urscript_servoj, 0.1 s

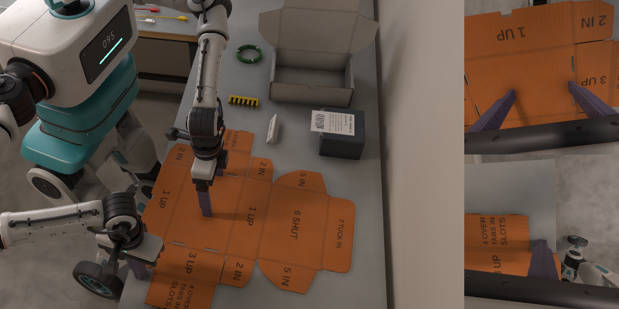R joints 86 77 -93 114 86 -85 -55, 389 -374 12, 1 0 -100, -100 -4 -1, 0. L joints 104 -13 -116 68 113 -69 85, 451 -109 15, 5 1 -100, -19 98 0, 116. Torso joints 341. Base. Camera 761 -732 1040, -24 58 -78, 92 38 0
servoj([1.5053, 1.3382, -1.6176, 1.9835, 1.5089, -1.4752, -0.9651]) # right
rq_move(255) # right
servoj([1.8189, -0.2309, -2.0311, 1.1811, 1.9683, -1.2064, 1.4786]) # left
rq_move(25) # left
set_torso([0.341])
set_base([0.000, 0.000, 0.0000])

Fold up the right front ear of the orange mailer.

servoj([1.5014, 1.3264, -1.6134, 2.0190, 1.5158, -1.4846, -0.9100]) # right
servoj([1.7913, -0.2388, -2.0553, 1.1785, 1.9505, -1.1767, 1.4866]) # left
rq_move(24) # left
set_torso([0.339])
set_base([0.000, 0.000, 0.0001])
